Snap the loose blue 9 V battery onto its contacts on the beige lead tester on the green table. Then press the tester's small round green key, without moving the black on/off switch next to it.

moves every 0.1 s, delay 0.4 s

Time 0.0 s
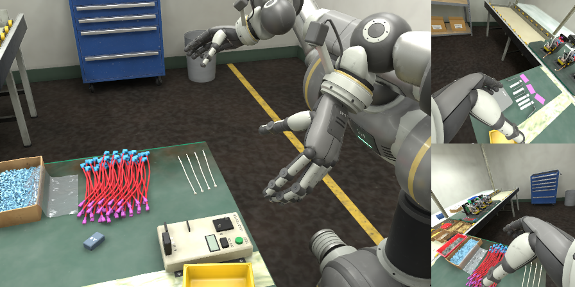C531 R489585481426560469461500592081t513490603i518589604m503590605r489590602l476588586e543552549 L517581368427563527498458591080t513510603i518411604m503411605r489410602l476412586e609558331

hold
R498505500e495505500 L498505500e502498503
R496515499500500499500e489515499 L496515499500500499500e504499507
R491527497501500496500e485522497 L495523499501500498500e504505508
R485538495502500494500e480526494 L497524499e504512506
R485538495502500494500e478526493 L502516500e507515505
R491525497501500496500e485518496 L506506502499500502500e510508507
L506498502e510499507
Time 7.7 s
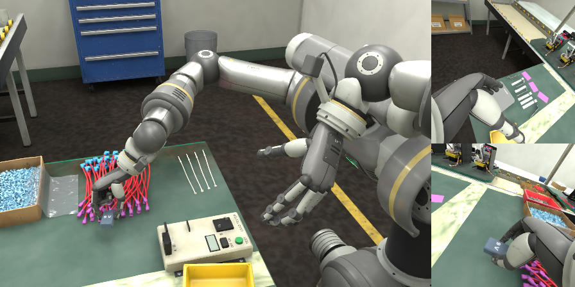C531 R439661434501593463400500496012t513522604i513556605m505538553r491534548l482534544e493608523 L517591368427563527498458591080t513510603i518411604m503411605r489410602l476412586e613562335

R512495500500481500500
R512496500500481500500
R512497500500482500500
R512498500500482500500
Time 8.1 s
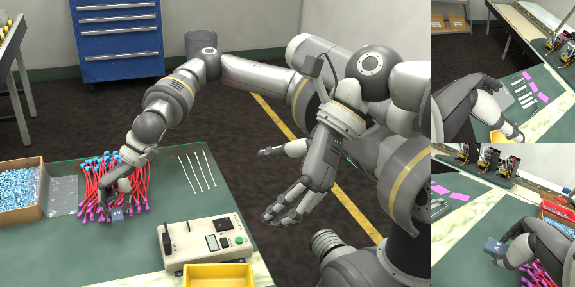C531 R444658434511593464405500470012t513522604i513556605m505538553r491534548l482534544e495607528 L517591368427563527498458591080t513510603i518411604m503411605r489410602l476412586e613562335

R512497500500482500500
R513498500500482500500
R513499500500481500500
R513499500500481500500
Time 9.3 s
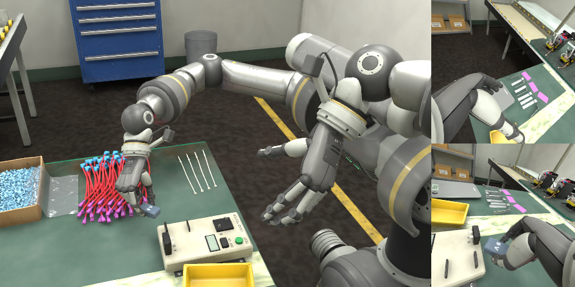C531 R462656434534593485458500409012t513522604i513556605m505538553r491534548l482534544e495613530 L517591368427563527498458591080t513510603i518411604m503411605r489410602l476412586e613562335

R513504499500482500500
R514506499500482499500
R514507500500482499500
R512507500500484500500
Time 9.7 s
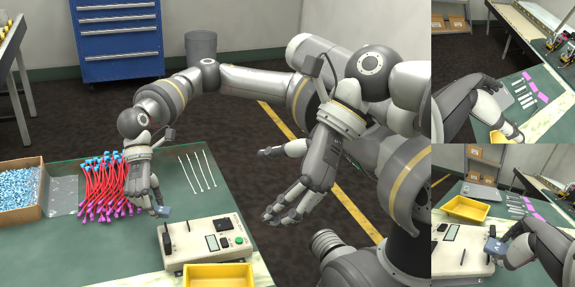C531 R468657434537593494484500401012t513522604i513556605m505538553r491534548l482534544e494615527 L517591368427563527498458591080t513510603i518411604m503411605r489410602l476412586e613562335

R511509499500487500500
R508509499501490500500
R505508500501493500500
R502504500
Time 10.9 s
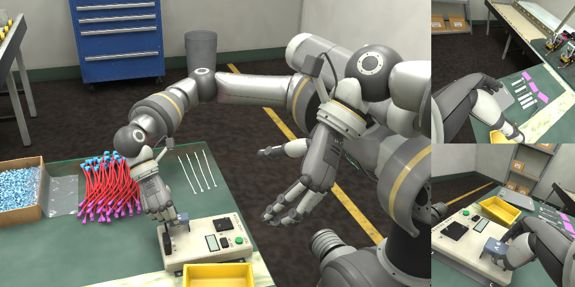C531 R477664434537593510525501403012t513522604i513556605m505538553r491535547l482534543e491619519 L517591368427563527498458591080t513510603i518411604m503411605r489410602l476412586e613562335

R500507500e500507499
R500507500
R500506500
R500506500
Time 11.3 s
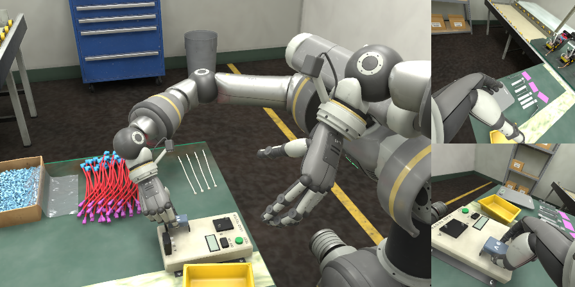C531 R476666435537593510524501403012t514522604i513556605m505538553r491535547l482535543e491620519 L517591368427563527498458591080t513510603i518411604m503411605r489410602l476412586e613562335

R500506500
R501506501t500514496i502485495r500501500
hold
hold
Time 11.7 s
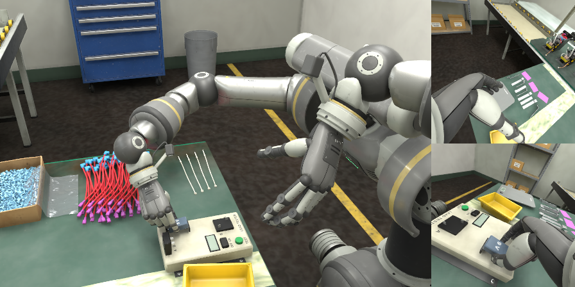C531 R476668435537593509524500403012t514522604i513556605m505538553r491535547l482535543e491622519 L517591368427563527498458591080t513510603i518411604m503411605r489410602l476412586e613562335

hold
R500502501500500501500
R500498501499499503500
R501496501498498507500
R501494501498498511500
R501494501497498511500
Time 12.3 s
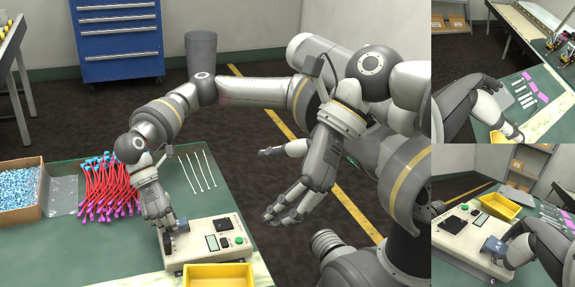C531 R476668434537593509524500403012t514522604i513555605m505538553r492536547l482535543e491622519 L517591368427563527498458591080t513510603i518411604m503411605r489410602l476412586e613562335

R502495500498498509500
R501498500499499505500
hold
hold
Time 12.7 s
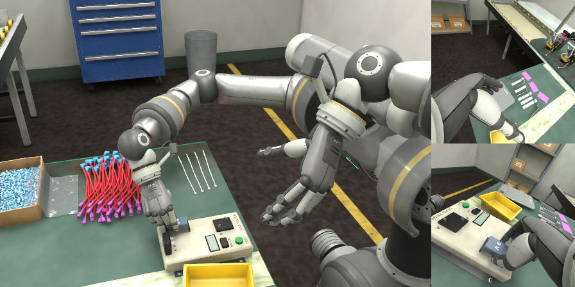C531 R476667435528596508526500403012t514522604i513555605m505538553r492536547l482535543e492620522 L517591368427563527498458591080t513510603i518411604m503411605r489410602l476412586e613562335

R500502500500501499500
R500504500501502498500
R500506500501501497500
R500506499501500497500
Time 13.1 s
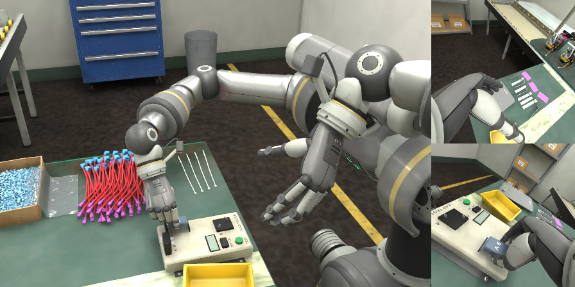C531 R476666435519598506528501404012t514522604i513555605m505538553r492536547l482535543e492619524 L517591368427563527498458591080t513510603i518411604m503411605r489410602l476412586e613562335

R499505500501500497500
R499504500
R500503500500500498500
R500502500
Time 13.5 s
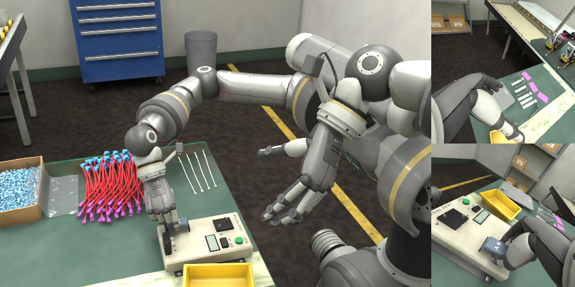C531 R476667435522597507526501403012t514522604i513555605m505538553r492536547l482535543e492620523 L517591368427563527498458591080t513510603i518411604m503411605r489410602l476412586e613562335

hold
hold
R500501500t500511497i502489497
R500502500t500504499i500496499
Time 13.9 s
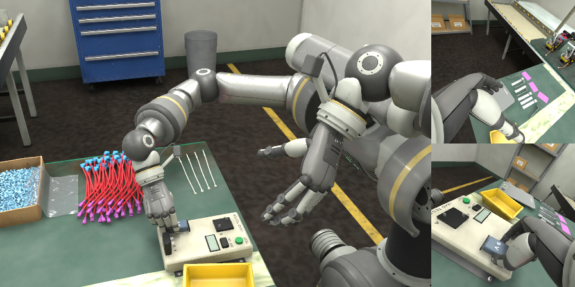C531 R476669435525597507526501404012t514522604i513555605m505538553r492536547l482535543e492621522 L517591368427563527498458591080t513510603i518411604m503411605r489410602l476412586e613562335

Rt500499500i500501500
hold
R500501500t500499500i500501500
R500500500i500501500
R500498500t500497500i500503500
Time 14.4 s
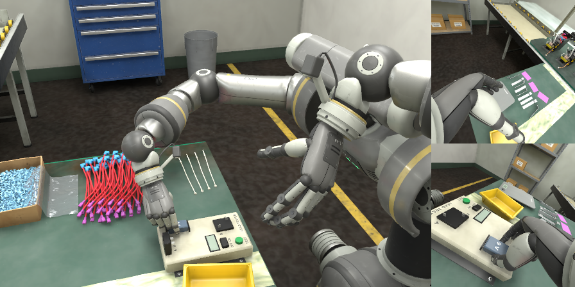C531 R476670435525596507526500404013t513521604i513556605m505538553r492536547l482535543e492621522 L517591368427563527498458591080t513510603i518411604m503411605r489410602l476412586e613562335

R500497500t500495500i500505500m500499503r500500501l500499502
R500494500m500499506r500499503l500499503
R500491500m500499506r500497504l501498503
R499490502t499499500m500500505r500499505l501499504
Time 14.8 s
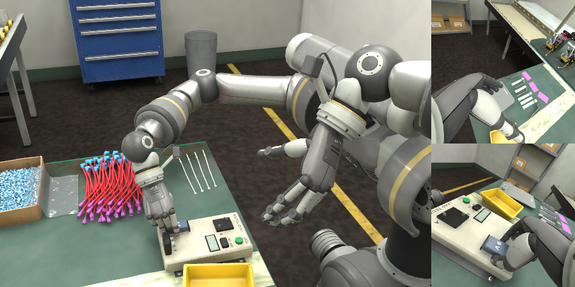C531 R476670435526596507526501404015t513520604i513558605m505538553r492536547l482535543e492621522 L517591368427563527498458591080t513510603i518411604m503411605r489410602l476412586e613562335

R497491504m500500504l500500503
R495493507r500500503l500500503
R493496509i500501500r500499502
R493499510r500500502
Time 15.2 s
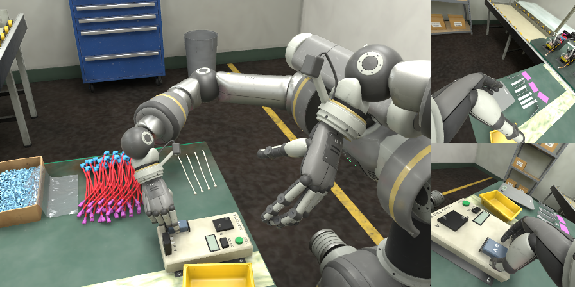C531 R476667435525596507526500404022t513515604i513562605m505536559r492534550l482533546e492620522 L517591368427563527498458591080t513510603i518411604m503411605r489410602l476412586e613562335

R493501509l500500501
R495503505r500500501
R498504502
R500505501501500500500
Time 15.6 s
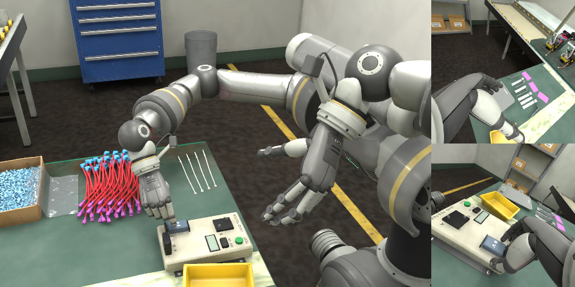C531 R474664438526596507526500403022t513515604i513563605m505536562r492534554l482533549e492618524 L517591368427563527498458591080t513510603i518411604m503411605r489410602l476412586e613562335

R500507501e500506500
R500509500
R500512500
R500515501i499501501
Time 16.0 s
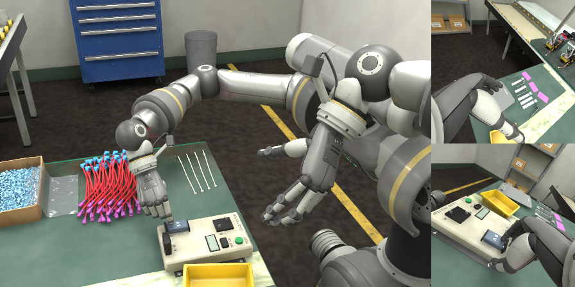C531 R472666440526596507526500404022t513515604i513563605m505536562r492534555l482533550e493619524 L517591368427563527498458591080t513510603i518411604m503411605r489410602l476412586e613562335

R500517502
R500519502
R500520503i498503502
hold
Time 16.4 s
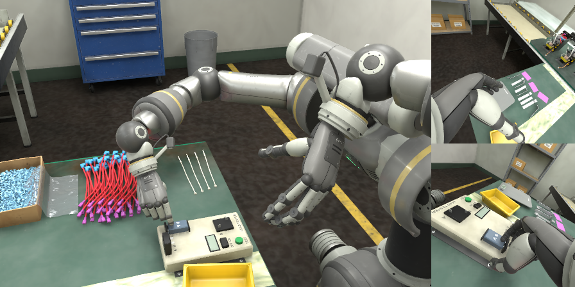C531 R472666439525597506526500403022t513515604i514562604m505536562r492534555l482533550e493620524 L517591368427563527498458591080t513510603i518411604m503411605r489410602l476412586e613562335

Ri497505502
R500514504i497506502
R500508504i497507502
R499502503
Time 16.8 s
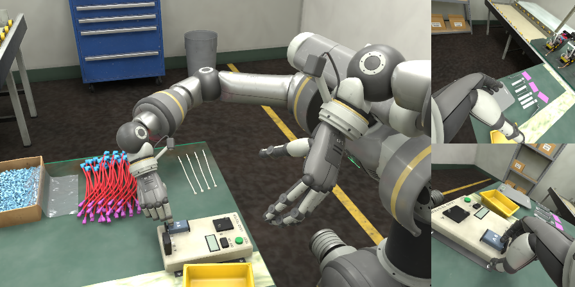C531 R472667439525597505526498403021t513515604i514560604m505536562r492534555l482533550e493621524 L518591368427563527498458591080t513510603i518411604m503411605r489410602l476412586e613562335

R500496501i497506501
R504495496
R508496492i500501499
R509498491i501497499
R508500491i502496499
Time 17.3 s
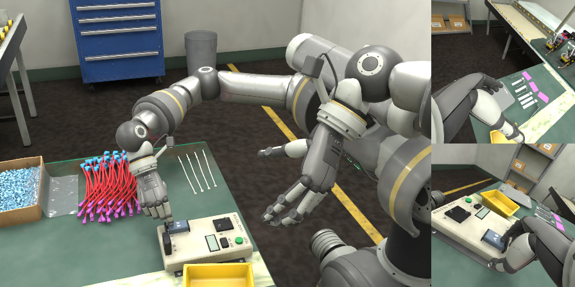C531 R472666440526596506526499404022t513515604i513563606m506536562r492534555l482533550e493620525 L517591368427563527497458591080t513510603i518411604m503411605r489410602l476412586e613562335

R506504492
R504509495
R502512498
R500512500
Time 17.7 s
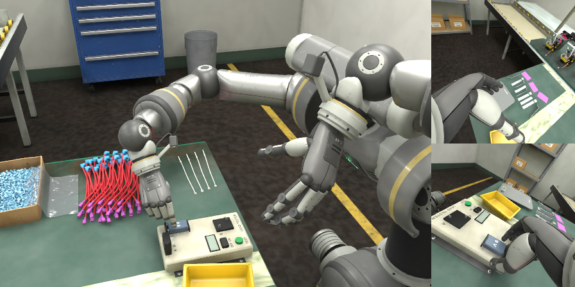C531 R475664438525596508526501403024t513515604i511566606m506536562r492534555l482533550e492619524 L517591368427563527498458591080t513510603i518411604m503411605r489410602l476412586e614562335

R499508500
R500503500
hold
hold
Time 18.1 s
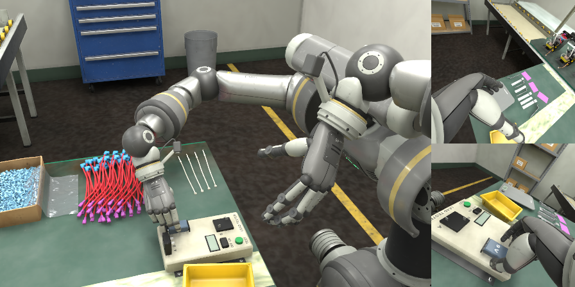C531 R477667435525596508526501403022t513515604i513563605m506536562r492534555l482533550e492619522 L517591368427563527498458591080t513510603i518411604m503411605r489410602l476412586e614562335

R500501500t500501500i500498500
R500502500t500504500i500495500
hold
Rt500504500i500495500
Rt500504500i500495500
Ri500499500
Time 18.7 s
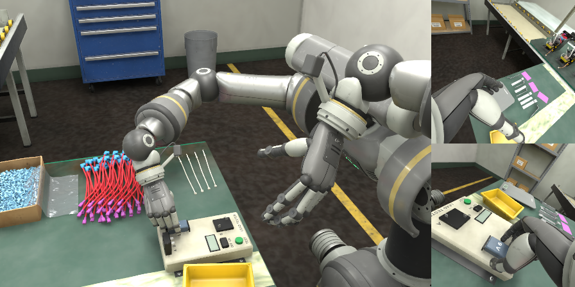C531 R477669435525596508526501403022t513515604i513563605m506536562r492534555l482533550e492620522 L517591368427563527498458591080t513510603i518411604m503411605r489410602l476412586e613562335

Rt500504500
R499499501t500504500
R500498501t500504500
R500497500t500501500i500495499
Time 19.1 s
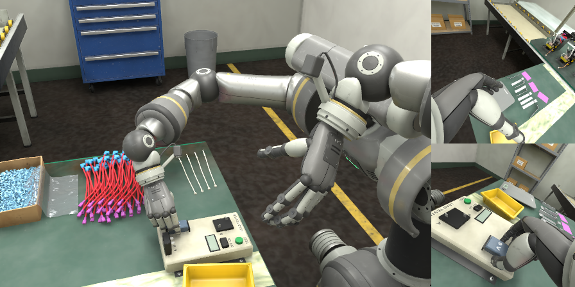C531 R477669435525596508526501403015t513520604i513558606m506536562r492534555l482533550e492620522 L517591368427563527498458591080t513510603i518411604m503411605r489410602l476412586e613562335

Rm500500499r500500499l501500499
Rm500500498r500500498
hold
Rt500502499l500500499
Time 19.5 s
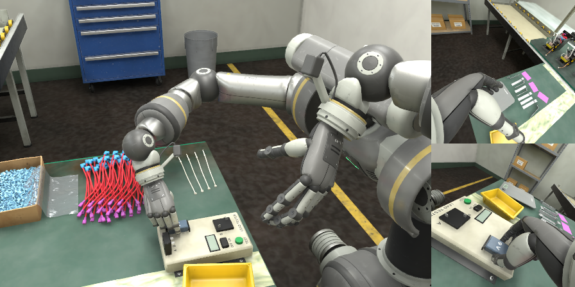C531 R477669435526596508526501403013t513523605i513559606m506536562r492534555l482533550e492620522 L517591368427563527498458591080t513510603i518411604m503411605r489410602l476412586e613562335

Ri500497500
Rt500501500i500499500
Rt500499501i500501500l500500501
Rr500500501
Rt500499500i500501500
R500497500t500498500i500501500
R500495500t500496500i500503500
R500491500t500494500i500504500m500500501
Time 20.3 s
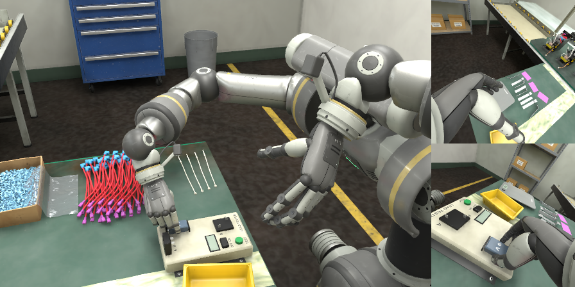C531 R477669435526596508526501403014t512521605i512559606m506537560r492534554l482533549e492620522 L517591368427563527498458591080t513510603i518411604m503411605r489410602l476412586e613562335

R501489500t500504499i500496499m500500502r500500501l500500501e501499501
R505489499498497502500t500508499i500493499
R511491498496494505500t500507500
R518492496495490507500t500504500i500495500
R523492494493488509500t500503500i500496500
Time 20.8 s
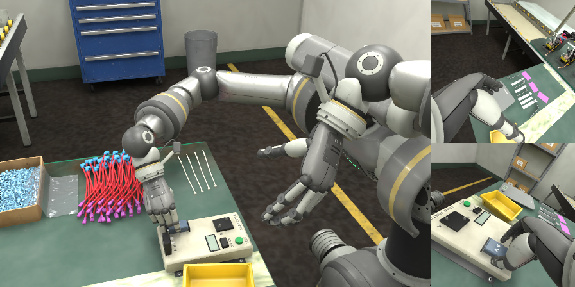C531 R477666435526596508526501403019t512518605i512562606m506536560r492534554l482533549e492619522 L517591368427563527498458591080t513510603i518411604m503411605r489410602l476412586e613562335

R525493494493487510500t500504500i500496500
R525494495493487510500t500504500i500496500
R525496495493486510500t500504500i500496500
R526498494492486510500t500504500i500496500
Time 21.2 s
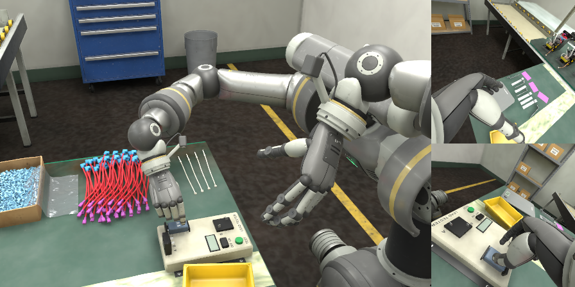C531 R481662434519598505534498406009t512524605i512556605m506536562r492534555l482533550e493618524 L517591368427563527498458591080t513510603i518411604m503411605r489410602l476412586e613562335

R526499494492487510500t500501500i500499500
R526500495493487509500t501506498i501495498m500500499r500500499l500500499e501505502
R526501495493487509500t500501500i500499500m499500500r500500501l501500500e500505501
R526502495493487510500t500502500i500499500r500500501e500503500
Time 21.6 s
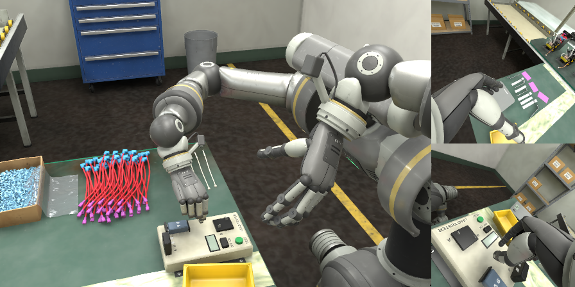C531 R491660432503600497553496415002t512529605i513551605m506536562r492534555l482533550e494617527 L517591368427563527498458591080t513510603i518411604m503411605r489410602l476412586e613562335

R525505495493487510500t501505498i501495498m500500499r500500499l500500499e500498499
R523508495494488509500t501512495i502488495m500500497r500500497l500500498e499495498
R517512496495491506500t500498501i500501501m500500501r499500500l500500501e499499498
R510515498497495503500t500501500i500501500m500500501r500501500l501500500e499505499
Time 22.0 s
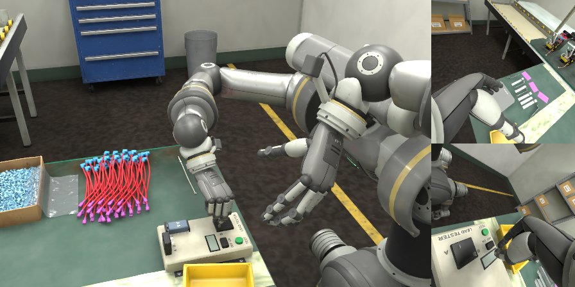C531 R502660429491598485569496428000t513533604i514547604m505536562r492534555l482533550e494618528 L517591368427563527498458591080t513510603i518411604m503411605r489410602l476412586e613562335

R505514499499498502500t500501500m500500499r500501499l500500499e499507499
R502511500t500505499i500496499
R500508500500500500500t501510496i501491497m500500497r500500498l500500498
R500507500t501512495i502488496m500500497r500500498l501500498
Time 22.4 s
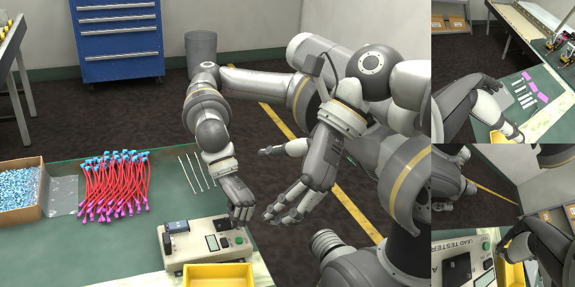C531 R511663426481595474581500441000t513535603i514545604m505536560r492533554l482533549e494618527 L517591368427563527498458591080t513510603i518411604m503411605r489410602l476412586e613562335

R500507500t500496501i500502501m500500502r500500502l500500501
R500506500m500499503r500499503e500497500
R500505500t500496501m500500504e499494499
R500505500r500500501l500500502e499494499
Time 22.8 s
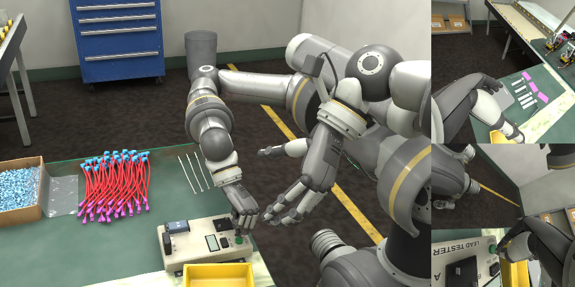C531 R513668426480594472582500443000t513536604i514545604m505537559r492534553l482533548e494620527 L517591368427563527498458591080t513510603i518411604m503411605r489410602l476412586e613562335

Ri499504501
R499505501i499504502
Ri499505502
hold
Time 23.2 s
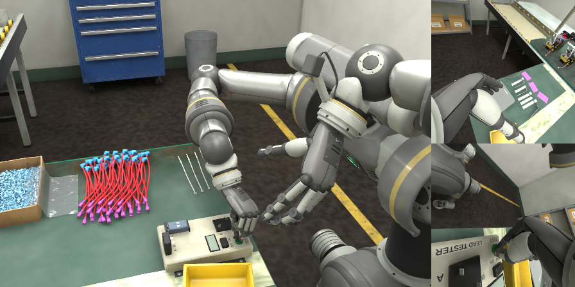C531 R513669426480594472582500443000t513532604i514544604m505536561r492533555l482533549e494619526 L517591368427563527498458591080t513510603i518411604m503411605r489410602l476412586e613562335

Ri499506502
R500500500
R500493500t500499500i498509502
R500481500t500495500i498513501
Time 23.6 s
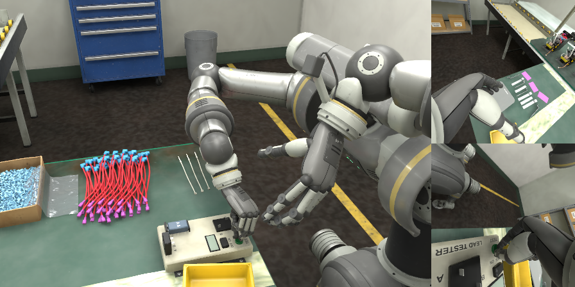C531 R513669426480594472582500443000t513532604i514544605m505537562r492534555l482533550e494618526 L517591368427563527498458591080t513510603i518411604m503411605r489410602l476412586e613562335

R501470501t500492500i499512500
R503461504t500489500i500508499
R503456505t500488500i500507499e504481506
R504456506t500488500i500508499e505483507
R506461507t500490500i500508500
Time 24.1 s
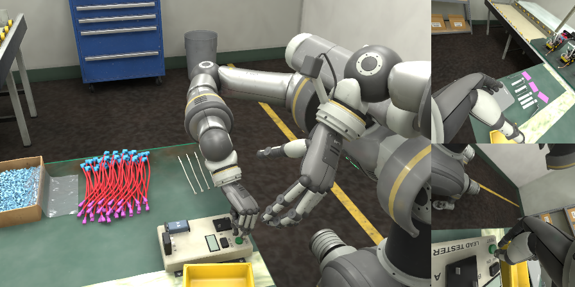C531 R513666426481594472582500443001t512530604i513552607m505537562r492534555l482533550e494616526 L517591368427563527497458591080t513510603i518411604m503411605r489410602l476412586e613562335

R505471506
R503481505
R501491502
R500497501
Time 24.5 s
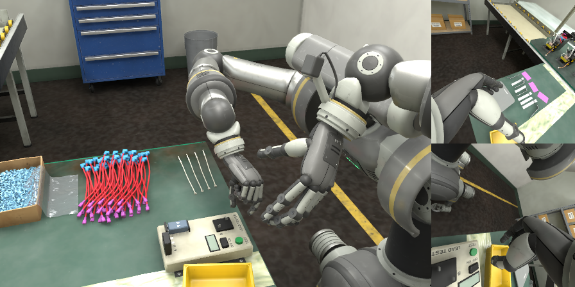C531 R514648428480594472582500443020t512517604i513562605m505537562r492534555l482533550e495608529 L517591368427563527498458591080t513510603i518411604m503411605r489410602l476412586e614562335

hold
hold
hold
hold
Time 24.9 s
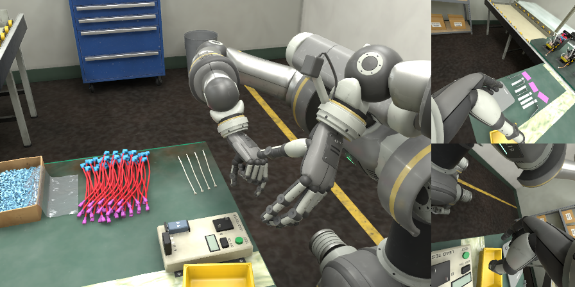C531 R516638430480594472582500443028t512511604i513567606m505537562r492534555l482533550e497603531 L517591368427563527498458591080t513510603i518411604m503411605r489410602l476412586e613562335

hold
hold
hold
hold
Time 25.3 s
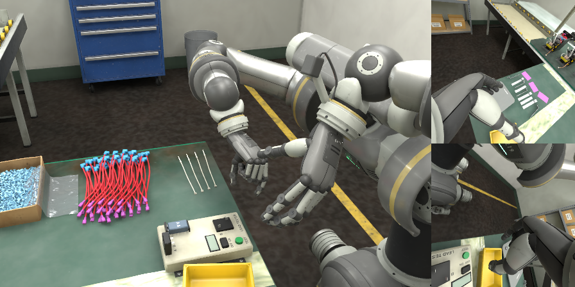C531 R515638430480594472582500443028t512511604i513567606m505537562r492534555l482533550e497603531 L517591368427563527498458591080t513510603i518411604m503411605r489410602l476412586e614562335

hold
hold
hold
hold
